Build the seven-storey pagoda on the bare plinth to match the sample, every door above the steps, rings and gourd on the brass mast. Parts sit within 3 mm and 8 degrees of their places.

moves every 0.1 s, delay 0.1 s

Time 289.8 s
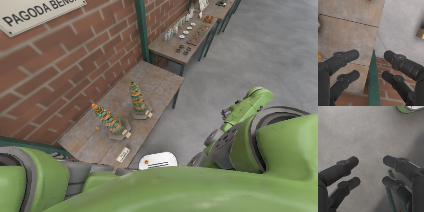C561 R615668317500600501400500508036t518474647i518526647m482526646r482474646e558618267 L365659248500600500465500406036t518526646i518474646m482474647r482526647e439612238

R500485440499508500500
R492483446499506500500e477497480
R489486459499504500500e480500485
R489490473499503500500e486500491 L499502501
R493495487e493499496 L496506507
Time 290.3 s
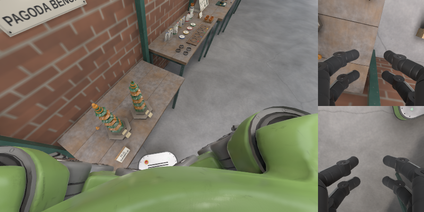C561 R615660288501600502402500520036t518474647i518526647m482526646r482474646e548617255 L365658248500600500465500406036t518526646i518474646m482474647r482526647e439611238

R498498496 L491512514
L485520525
R499501500499500501500 L481527534
R499501500 L480533543
L482536549
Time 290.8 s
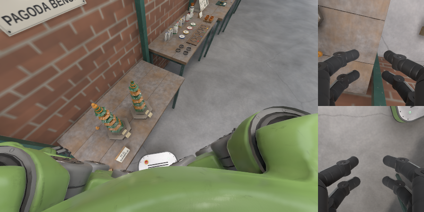C561 R613658284500600501402500522036t518474647i518526647m482526646r482474646e545616254 L359666258501600500465500406036t518526646i518474646m482474647r482526647e432614240

L487536553
L492535554
L497535555
L500535555
L504535556
